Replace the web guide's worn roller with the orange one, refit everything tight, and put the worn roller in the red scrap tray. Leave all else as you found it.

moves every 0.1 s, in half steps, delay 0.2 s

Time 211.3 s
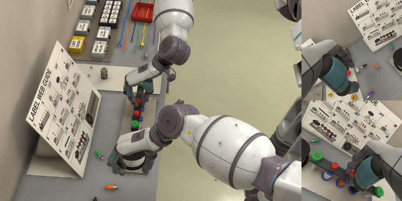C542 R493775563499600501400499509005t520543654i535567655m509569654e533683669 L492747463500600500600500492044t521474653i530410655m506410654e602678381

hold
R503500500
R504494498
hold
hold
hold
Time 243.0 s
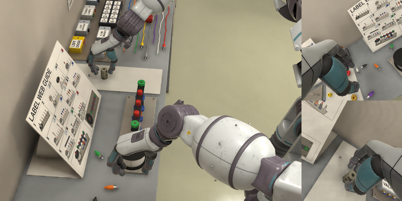C542 R456790627500600499400500509035t522531654i534586655m509587654e557683697 L492747462500600500600500492044t521474653i530410655m506410654e602678381

Rt500505500i500495500m500496500
Rt500505500i500495500m500496500
Rt500505500i500495500m500496500
Rt500500499i500495500m500501500
Rt500502499i500499500m500499500
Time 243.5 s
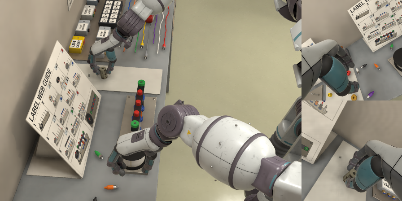C542 R456790627500600499400500509022t522537654i534579655m509581654e557683697 L492747462500600500600500492044t521474653i530410655m506410654e602678381

Rt500511497i499497499m500496499
Rt501519495i499494497m500492497
Rt501516496i499494498
R500496500t501516495i499493498m500492497
R500488500
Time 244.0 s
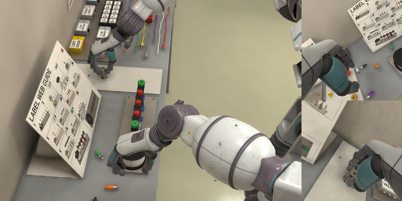C542 R456790627500600499400500509018t522540653i534576654m509581654e557683697 L492747462500600500600500492044t521474653i530410655m506410654e602678381

R500468500t501517495m499491497
R500446500
R502426504i498493498e516460512
R504418514t502517494i498492497e522454517
R513424536t502518494m500490496e539458528
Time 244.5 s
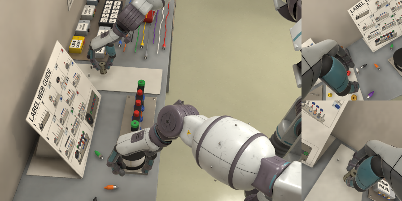C542 R456782627500600499400500509017t522541653i534576654m508581654e559680698 L492747463500600500600500492044t521474653i530410655m506410654e602678381

R521442560t502520493i499491497m500489496e554472538
R527466585t502521493i499490497e568482546
R532486602m500488496e575492547
R536500610e581500546
R534496609e582500542
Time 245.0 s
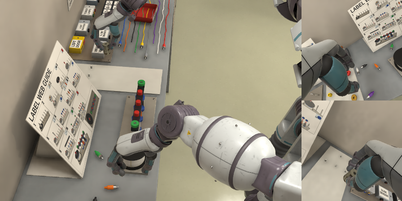C542 R461768641500600500400500509017t522541653i534576654m509581654e570671706 L492748462500600500600500492044t521474653i530410655m506410654e602678381

R535502607e578502536
R535502607e576504532
R534496609e576502530
R534500609e574504526
R534504609e569508522
